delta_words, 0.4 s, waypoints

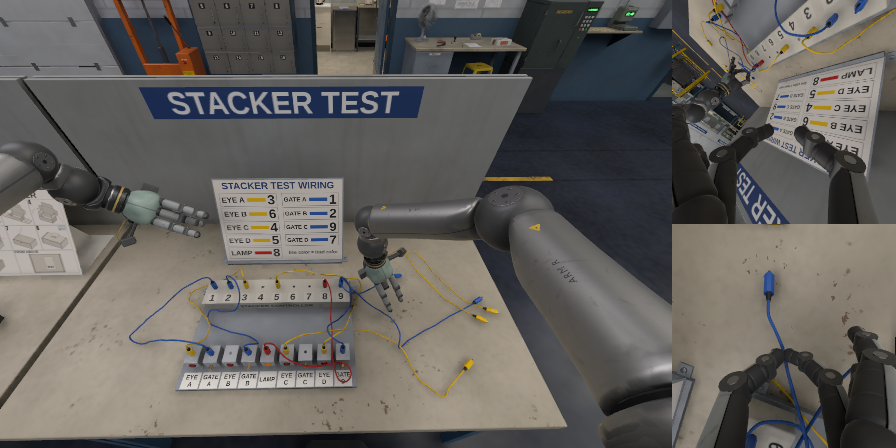R 141 730 457, 21 97 11, 47 0 -88, 0, tips 0 -8 146, 23 78 145, 0 6 147, -23 87 141. L -362 476 477, 73 65 22, -62 49 61, 23, tips 0 21 145, 23 -102 129, 0 -19 147, -23 -99 133. Base. Head 0 45. Camera 790, 0 71 70, 100 0 0

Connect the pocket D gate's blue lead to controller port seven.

R right 19 up 11 near 37 ccw 5 tipright 1t500524486i500500500m500467479r500501500 L right 0 tipaway 0 open 1t500500500i500500500m500500500r500497497 B500500500
